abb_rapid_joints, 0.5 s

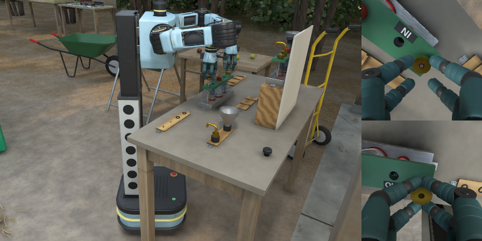R joints 105 34 -101 132 97 -80 -150, 307 -64 1009, 1 0 -100, -41 -91 0, 0, tips 19 -6 129, 19 6 129, -19 6 130, -19 -7 130. L joints 95 43 -95 109 -87 87 163, 442 135 1004, 0 0 -100, -12 99 0, 19, tips 18 17 131, 19 -17 131, -19 -17 131, -19 17 131. Torso joints 734. Base. Camera 117 -1476 1481, 3 89 -46, 100 -2 3
T_ROB_R: MoveAbsJ [104.8,33.6,-100.8,131.7,97.1,-80.2,-149.6], vmax, fine, tool0;
T_ROB_R: g_MoveTo 0.0;
T_ROB_R: Set_thumb [19.0,-5.5,129.4];
T_ROB_R: Set_index [18.6,5.7,129.3];
T_ROB_R: Set_middle [-18.6,6.0,129.6];
T_ROB_R: Set_ring [-18.6,-6.6,129.9];
T_ROB_L: MoveAbsJ [95.0,42.5,-95.0,108.9,-87.1,87.5,162.8], vmax, fine, tool0;
T_ROB_L: g_MoveTo 18.6;
T_ROB_L: Set_thumb [18.4,17.5,131.0];
T_ROB_L: Set_index [18.6,-17.4,131.3];
T_ROB_L: Set_middle [-18.6,-17.4,130.9];
T_ROB_L: Set_ring [-18.6,16.8,131.3];
Set_torso [733.8];
Set_base [0.0,0.0,0.0];

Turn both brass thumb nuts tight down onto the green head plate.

T_ROB_R: MoveAbsJ [103.8,33.1,-104.0,131.4,94.2,-77.9,-149.5], vmax, fine, tool0;
T_ROB_R: Set_thumb [18.3,-1.2,127.7];
T_ROB_R: Set_index [18.6,-3.2,125.0];
T_ROB_R: Set_middle [-18.6,-3.9,124.7];
T_ROB_R: Set_ring [-18.6,3.5,125.1];
T_ROB_L: g_MoveTo 18.4;
T_ROB_L: Set_thumb [18.5,17.6,131.0];
T_ROB_L: Set_index [18.6,-17.6,131.3];
T_ROB_L: Set_middle [-18.6,-17.8,131.0];
T_ROB_L: Set_ring [-18.6,17.6,131.3];
Set_base [0.1,0.1,0.0];
